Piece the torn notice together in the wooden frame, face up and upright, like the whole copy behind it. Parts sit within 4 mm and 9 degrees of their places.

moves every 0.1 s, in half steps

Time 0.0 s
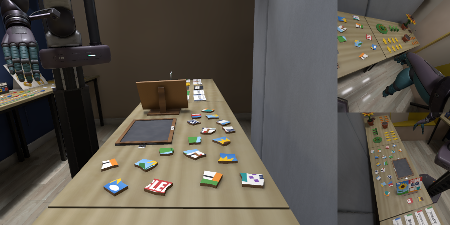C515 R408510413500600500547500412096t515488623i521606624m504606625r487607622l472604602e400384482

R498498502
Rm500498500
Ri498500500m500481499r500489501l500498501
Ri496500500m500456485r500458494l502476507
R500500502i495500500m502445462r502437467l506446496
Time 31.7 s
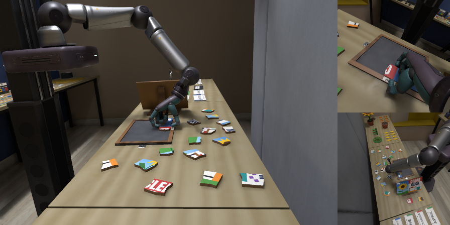C515 R492575468500594466400500502030t516516607i516578608m506544571r490541563l478541556e473464526

hold
R497484495502496500500l501499501
R497472487502490500500t499496504i499503505m500500501
R497464458504468501500m500500502r500500502l500500501
R496468425506444501500i499503503m500500502l500500502
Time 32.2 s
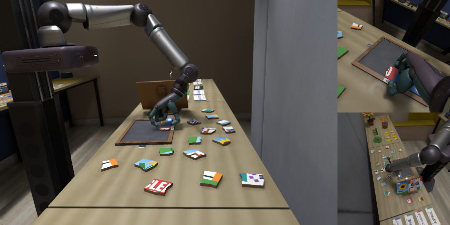C515 R492572466501594467400500496034t515513610i515581612m506544572r490541564l479539558e472461527

R495478392510420502500i500501500m500500502
R493488374511406505500r500499501
R493494363513398507500
R494496359510394508500
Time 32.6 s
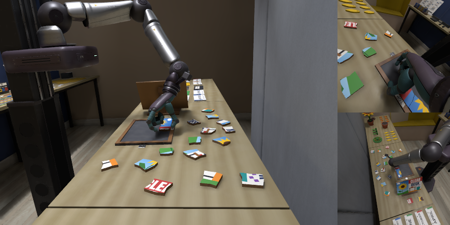C515 R492569447514596478415500448036t515512611i515581612m506544574r490540566l478539559e473456525

R494498359508392510500
R494498359508392510500
R493498361506392511500
R496498360503392513500
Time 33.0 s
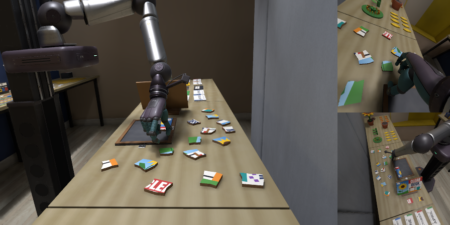C515 R492569424517598493462500407036t515512611i515582612m506544574r490540566l478539559e479451509

R493500361501392513500
R496500360499392512500e512486304
R496500360497394512500e496494305
R495500362495394511500e480506311
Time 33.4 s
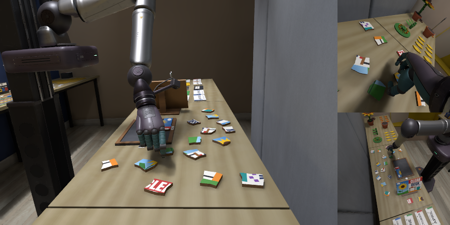C515 R492569401509600502524500403036t515512611i515582612m506544574r490540566l478539559e482447478

R495500366494396511500e467516323
R494500370494400509500e460530344
R494510388494414507500e462544375
R493520412495432505500e466554403
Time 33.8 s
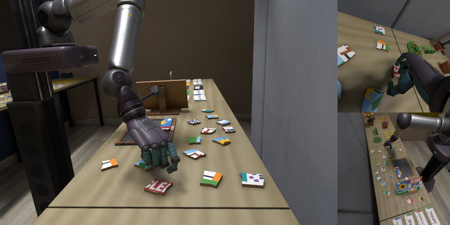C515 R491570379501600502574500433036t515512611i515582612m506544574r490540566l478539559e477451451

R494520445495456503500
R497514469496476499500
R497506487498490500500
hold
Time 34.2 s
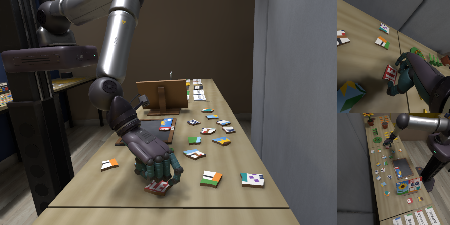C515 R490573371500600500586500449036t515512611i515582612m506544574r490540566l478539559e473457442

hold
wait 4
R499498504
hold
hold
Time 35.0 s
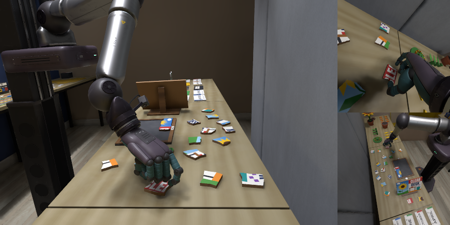C515 R490573371500600500586500449036t515512611i515582612m506544574r490540566l478539559e473457442

hold
hold
R499504504
R501512506
R501518506
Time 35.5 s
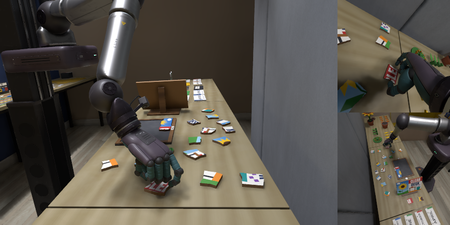C515 R490574372500600500586500449036t515512611i515582612m506544574r490540566l478539559e473458442

R501518504t501505495i501495496
R500514502
R498510502i501495497
Rt500504499i500497499
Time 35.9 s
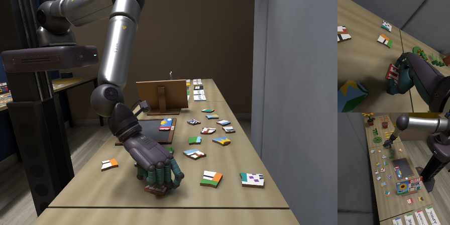C515 R491576372500600500586500449028t516517607i516577608m506544574r490540566l478539559e473460442

Rt500505500i500495500
Ri500495500
Rt501503500i501495500
Rt500501499i500498499
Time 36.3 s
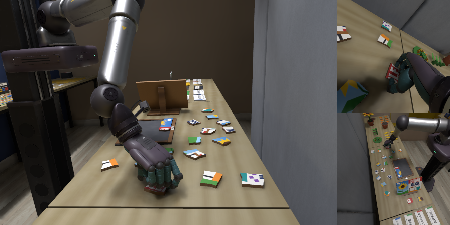C515 R491577372500600500586500449024t517519607i517573608m506544574r490540566l478539559e473460442

Rt500504498i501496498m500500497r500501498l501500498
R499494504t500506498i501495498r500500497
R498480508500502500500m500500497r500500497l501500497
R500466529500512498500t500507498i501493498m500500497r500500497
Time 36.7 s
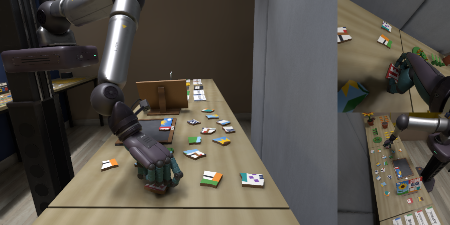C515 R490575373500600500586500448024t516520607i517573608m506544571r490540563l479539557e473459442

R498458563500526500500m500500497r500500497l500500498
R500462604500542500500m500500497r500500497l500500498e537442604
R500474633500552500500m500500497r500500497l500500498e543448642
R498486649500558500500m500500497l500501498e539466666
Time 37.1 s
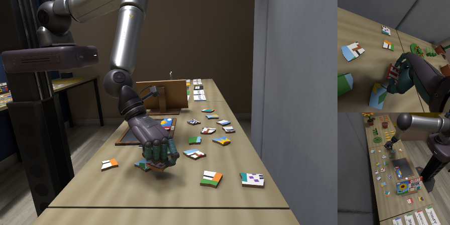C515 R491570386501600500574500432024t516520607i517573608m506544567r490540560l479539554e479450457

R497494655500562500500m500500497r500501497l500501498e529478678
R496498657500562502500e514486687
R496498657500564502500t501507498m500501498l500501498e497492692
R499498655502564500500e481496692
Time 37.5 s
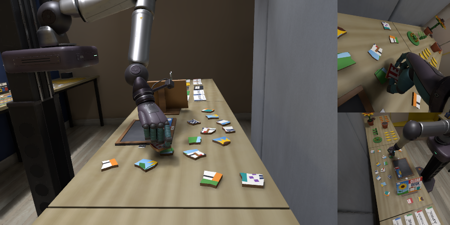C515 R491569416500600500540499408024t516520607i517573608m506545564r490541557l478541552e482447488

R499500655502564500500m500501498r499501499l500501499e464500685
R500500651500562500500
R498500649500560502500
R500502633500554500500r500502499
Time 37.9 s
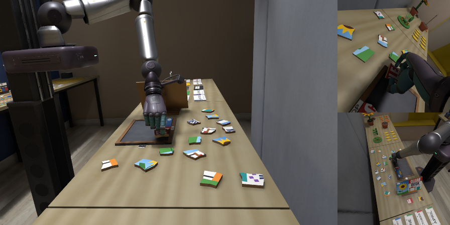C515 R490569442500600499505499400025t516520607i517573608m506545562r490542556l478542551e475448519

R500508611502544500500
R501512578502532500500
R500514545502520500500
R500510520
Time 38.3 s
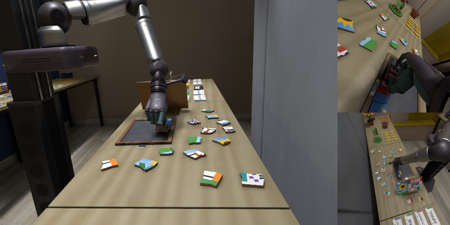C515 R490571455500600500486500401025t516520607i517573608m506545562r490543556l478542551e468450532

R501504506
R500500502
hold
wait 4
R499500496
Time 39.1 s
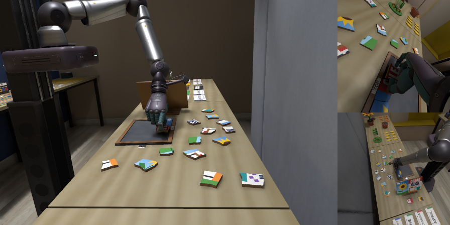C515 R491571456500600500486500401025t516520607i517573608m506545562r490543556l478542551e467450533

hold
hold
hold
R497508497
R497516495500498500500
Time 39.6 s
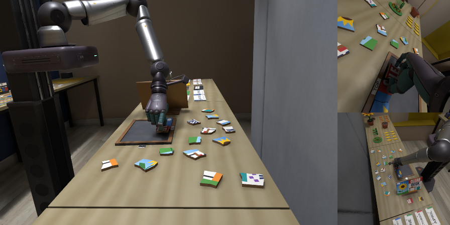C515 R491572456500600500486500401025t516520607i517573608m506545562r490543556l478542551e468450533

R500518500
R503510505
R503504507
R501502504t500505498i501494498
